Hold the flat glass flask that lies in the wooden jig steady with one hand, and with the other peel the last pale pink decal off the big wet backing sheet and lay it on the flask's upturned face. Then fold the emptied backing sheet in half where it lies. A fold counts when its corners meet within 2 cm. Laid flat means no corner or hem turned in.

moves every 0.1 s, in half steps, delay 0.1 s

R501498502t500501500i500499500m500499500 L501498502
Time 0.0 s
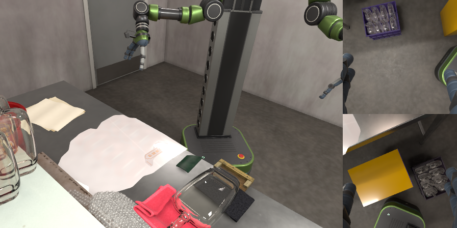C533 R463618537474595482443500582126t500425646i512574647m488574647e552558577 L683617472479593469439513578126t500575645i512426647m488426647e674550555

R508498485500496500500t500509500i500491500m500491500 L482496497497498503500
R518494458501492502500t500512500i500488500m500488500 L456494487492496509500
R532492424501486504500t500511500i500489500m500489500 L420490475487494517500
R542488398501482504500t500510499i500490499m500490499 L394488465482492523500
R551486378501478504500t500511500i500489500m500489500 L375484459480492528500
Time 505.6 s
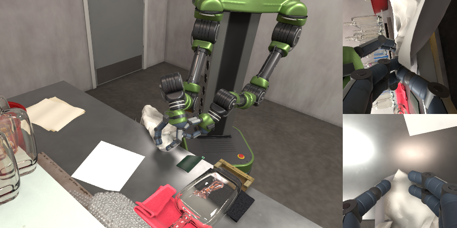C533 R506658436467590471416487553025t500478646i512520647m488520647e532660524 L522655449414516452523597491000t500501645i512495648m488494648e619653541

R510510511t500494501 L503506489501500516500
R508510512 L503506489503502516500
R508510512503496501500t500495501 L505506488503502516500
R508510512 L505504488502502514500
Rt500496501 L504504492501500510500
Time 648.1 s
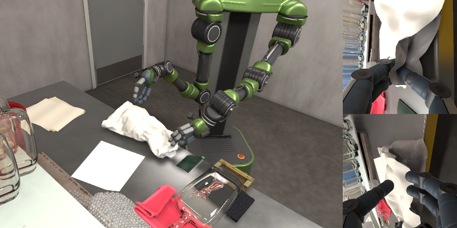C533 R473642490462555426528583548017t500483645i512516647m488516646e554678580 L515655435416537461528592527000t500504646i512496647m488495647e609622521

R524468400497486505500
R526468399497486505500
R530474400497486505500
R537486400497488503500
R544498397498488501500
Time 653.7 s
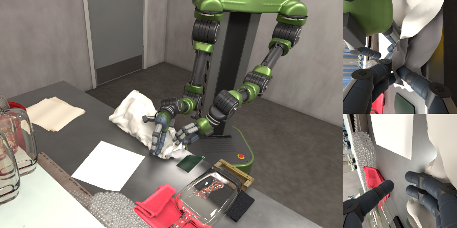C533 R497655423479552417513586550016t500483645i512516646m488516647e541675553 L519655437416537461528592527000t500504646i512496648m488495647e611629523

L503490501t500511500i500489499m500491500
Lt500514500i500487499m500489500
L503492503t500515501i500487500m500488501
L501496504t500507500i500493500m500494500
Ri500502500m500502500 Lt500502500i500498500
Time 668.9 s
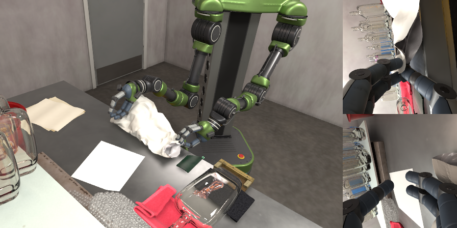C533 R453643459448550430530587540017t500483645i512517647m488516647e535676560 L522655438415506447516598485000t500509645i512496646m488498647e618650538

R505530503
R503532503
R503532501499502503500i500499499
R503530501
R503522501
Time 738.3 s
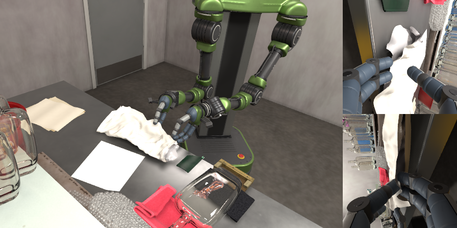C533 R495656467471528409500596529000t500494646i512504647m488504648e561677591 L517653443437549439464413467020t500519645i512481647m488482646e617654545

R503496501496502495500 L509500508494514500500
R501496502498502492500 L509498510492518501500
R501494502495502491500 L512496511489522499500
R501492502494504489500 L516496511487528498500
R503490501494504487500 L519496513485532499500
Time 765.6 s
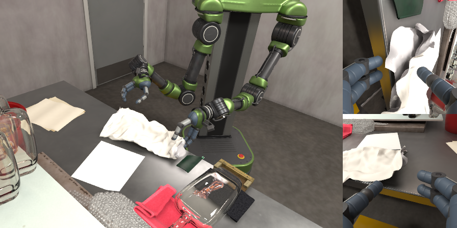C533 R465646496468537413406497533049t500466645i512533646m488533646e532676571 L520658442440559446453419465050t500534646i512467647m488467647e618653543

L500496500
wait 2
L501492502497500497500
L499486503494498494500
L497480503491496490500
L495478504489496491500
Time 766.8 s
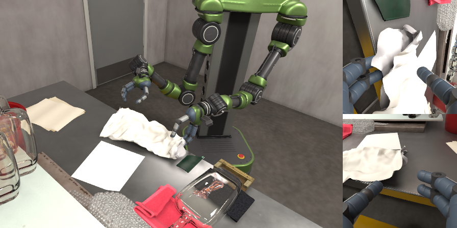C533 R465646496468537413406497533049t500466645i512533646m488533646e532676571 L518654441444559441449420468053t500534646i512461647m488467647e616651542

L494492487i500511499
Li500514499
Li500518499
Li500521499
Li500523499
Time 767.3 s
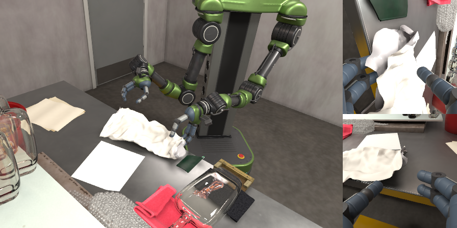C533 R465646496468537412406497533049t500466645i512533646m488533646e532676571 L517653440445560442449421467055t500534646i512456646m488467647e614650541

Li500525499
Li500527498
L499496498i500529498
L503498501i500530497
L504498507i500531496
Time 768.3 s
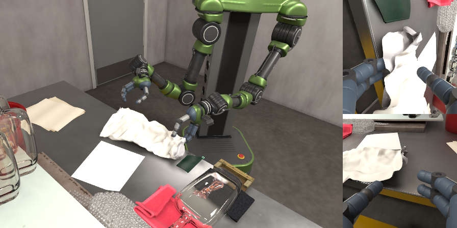C533 R465646495468537413406497533049t500466645i512533646m488533646e532676571 L519653441445559441450420467041t500534646i512485644m488467647e616652542

L502488506i500479504
Li500481503
hold
hold
hold
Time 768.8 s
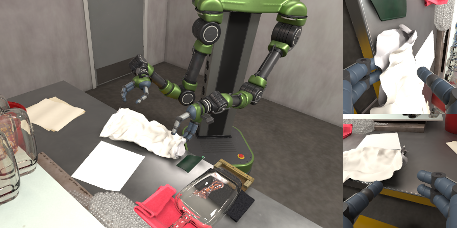C533 R465646496468537413406497533049t500466645i512533646m488533646e532676571 L519652442444558441450420468049t500534646i512469646m488467647e616652543

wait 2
L499496496
L494496489
L493496484
L493498484
L494498489
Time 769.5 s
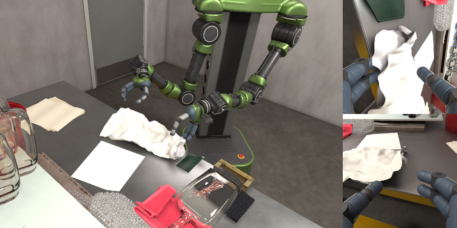C533 R465647495468537413406497533049t500466645i512533646m488533646e532676571 L518652440444558441450420468049t500534646i512467646m488467647e615651542

hold
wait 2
Lt500499500m500501500
L502498499t500491500i500509500m500509500
L501500497t500498500i500501500m500501500
L501502496t500492498i500506499m500506499
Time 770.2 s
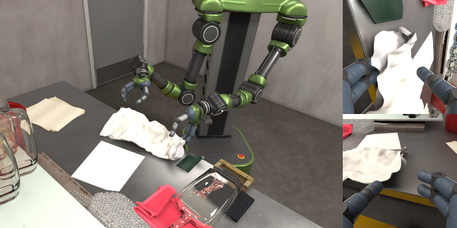C533 R465646495468537413406497533049t500466645i512533646m488533646e532676571 L517652439444558441450420468046t500532646i512469646m488469647e614649540

L499504496t500495500i500504500m500505500
L499504496m500505500
L499504498t500497501i500504501m500504501
L501504497t500497500i500504500m500504500
L501504497t500496499i500502500
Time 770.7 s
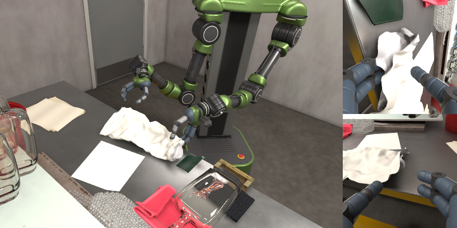C533 R465647495468537413406497533049t500466645i512533646m488533646e532676571 L517653437444558441450420468031t500524646i512475646m488476647e614648540

L501504496t500489497i500507498m500508498
L499504496t500498500i500502500m500502500
Lt500503501m500499501
Lm500497501
Lt500503501
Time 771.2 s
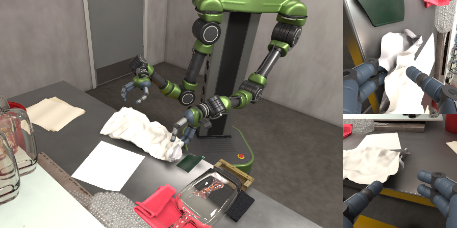C533 R465647495468537413406497533049t500466645i512533646m488533646e532676571 L516654436444558441450420468021t500519645i512480646m488481646e614648539

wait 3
L503500501t500494500i500504500m500505500
hold
L504502501t500494500i500504500m500506500
L505504503t500494500i500504500m500506500
L506504504t500494500i500504500m500506500
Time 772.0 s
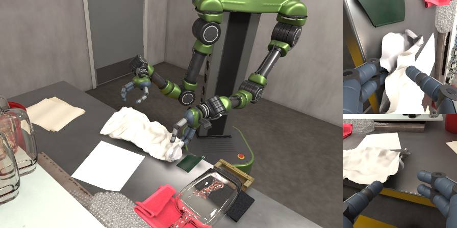C533 R465647495468537413406497533049t500466645i512533646m488533646e532676571 L516655436444558441450420468016t500516646i512483646m488483647e614648539

L506504504t500494500i500504500m500506500
L506504504t500494500i500504501m500506500
L506504504t500494500i500504501m500506500
L506504504t500494500i500505500m500506500
L504504505t500493499i500507499m500507499
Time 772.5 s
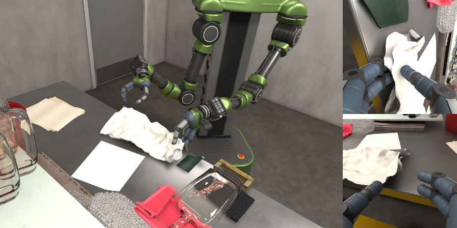C533 R465646495468537413406497533049t500466645i512533646m488533646e532676571 L517656437444558441450420468002t500509646i512487647m488491647e614649539

L504502505i500507499m500507499
Lt500497499m500508499
Li500507499
Li500507499m500504498
Lt500495498i500503499m500505498
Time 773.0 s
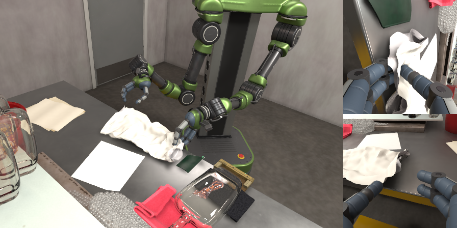C533 R465646495468537413406497533049t500466645i512533646m488533646e532676571 L518657437444558441450420468000t500508647i512493648m488495649e615649540

Lt500489495i500506497m500510496
Lt500483492i500510495m500514494
Lt500480490i500513493m500517492
hold
hold
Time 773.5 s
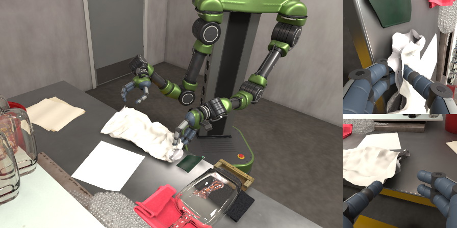C533 R465646495468537413406497533049t500466645i512533646m488533646e532676571 L518657437444558441450420468000t500507647i512494647m488495648e615649540

hold
hold
hold
L499498504
L496498506
L492498509
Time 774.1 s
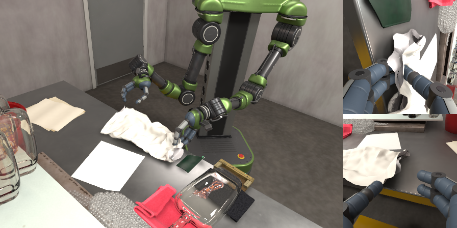C533 R465646495468537413406497533049t500466645i512533646m488533646e532676571 L518657437444558441450420468000t500507647i512494647m488495648e615649540

L492500509
hold
L497498505
hold
hold
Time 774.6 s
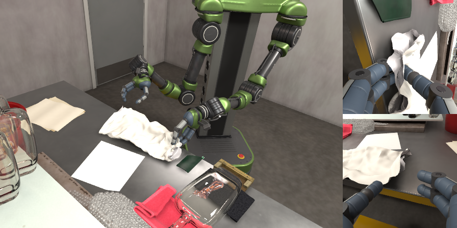C533 R465646495468537413406497533049t500466645i512533646m488533646e532676571 L516657438444558441450420468000t500507647i512494647m488495648e614649540

hold
L501496502
L498494501t500486492i500509495m500512493
L497492499t500500496i500497498m500498497
L496492499t500513498i500486499m500486498
L497492499t500517500i500484500m500483499
L498492501t500516501i500485501m500484500
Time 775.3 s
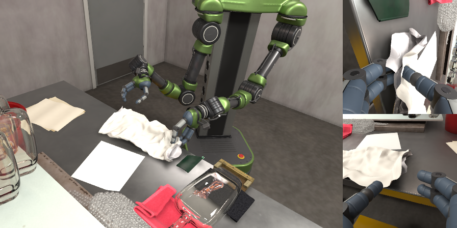C533 R465647495468537413406497533049t500466645i512533646m488533646e532676571 L515656438444558441450420468006t500512644i512488646m488489646e614648540

L498492501t500508501i500493501
L498494501t500502500m500493501
L496494499m500494501
hold
L500498506m500496501
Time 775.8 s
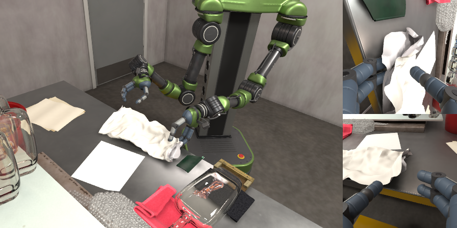C533 R465646495468537413406497533049t500466645i512533646m488533646e532676571 L515655437444558441449420468028t500523645i512478647m488478646e613647539

L505500515
L509504520
L512504523500502500500m500498501
L516506524496510499500
L519504527494520500500
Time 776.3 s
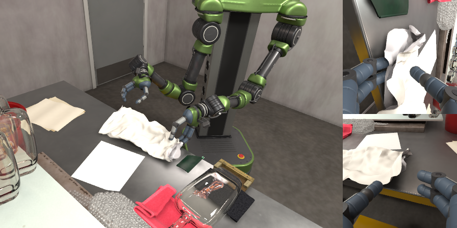C533 R465646495468537413406497533049t500466645i512533646m488533646e532676571 L516655440444559441449420469028t500523645i512478647m488478646e614649541

L524502528490528503500
L526500529487534504500
L523496526487532506500
Lm500501500
hold
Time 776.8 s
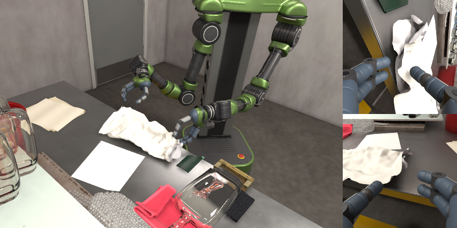C533 R465646495468537413406497533049t500466645i512533646m488533646e532676571 L520656445433554449446417484029t500523645i512478647m488475647e620655543

Lm500502499
hold
L503498501
L503498501497502499500
L505498503489508493500
L506498506479516486500
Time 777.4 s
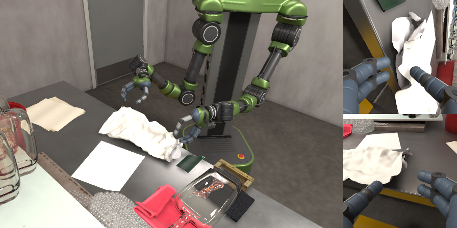C533 R465646495468537413406497533049t500466645i512533646m488533646e532676571 L520656446431553450446417486028t500523645i512478647m488478646e621655542

L508498506469522483500
L509496508467526481500
L510498505466528480500
L509498508466528480500
L510498505465528478500
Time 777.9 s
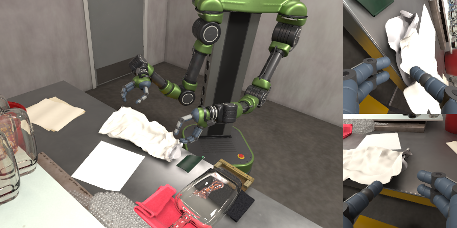C533 R465646495468537413406497533049t500466645i512533646m488533646e532676571 L521656447430551450437423510028t500523645i512478647m488478646e623655541

L511500507466528480500
L511498507465528478500
L509500508466528480500
L508498506466526480500
L508498506466526480500
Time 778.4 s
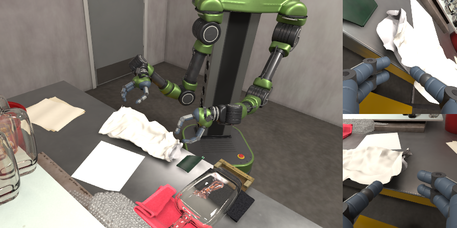C533 R465646495468537413406497533049t500466645i512533646m488533646e532676571 L523656448428550452431439539028t500523645i512478647m488478646e624653538

L508498506467526477500
L509498508467528477500
L510498505467528477500
L510498505468526481500
L508498504477518487500
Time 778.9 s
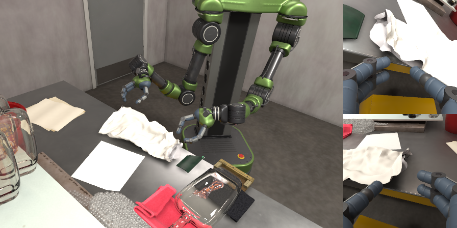C533 R465646495468537413406497533049t500466645i512533646m488533646e532676571 L524656449427550453433462564028t500523645i512478647m488478646e623650535

L506498504487510492500
hold
hold
L501498502
hold
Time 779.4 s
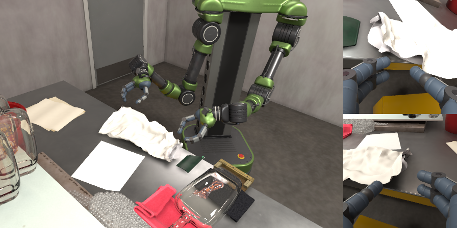C533 R465646495468537413406497533049t500466645i512533646m488533646e532676571 L525656449426550454437473573028t500523645i512478647m488478646e623649533

R507500502496502493500t500508500i500492500m500492500 L501498502506496504500t500509500i500491500m500492500
R520502502490506482500t500512500i500489500m500488500 L503498501516488510500t500511500i500489500m500489500
R530504501482510470500t500512500i500489500m500488500 L506500500526482515500
R536506501477512463500t500501500i500499500m500499500 L506500498531476517500
R538506500476512459500t500504499i500496500m500497500 L508500498533474519500
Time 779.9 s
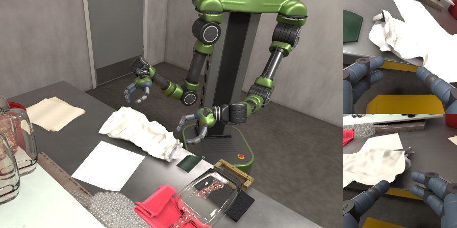C533 R468647495469535412407509536028t500477645i512523646m488522646e536677572 L525656449427550454434464566048t500533645i512468647m488468646e624650534

R538508500476512459500t500500501i500499500m500500501 L506500498534474520500
R537508498474512460500t500505499i500497499m500496499 L506500498534474520500
R537508498475512462500t500507498i500495499m500494498 L506502500534476520500
R539510496474512460500t500501500i500500501m500499500 L508502499533474519500
R538510494476512459500t500502500i500498500m500498500 L508500499533474519500
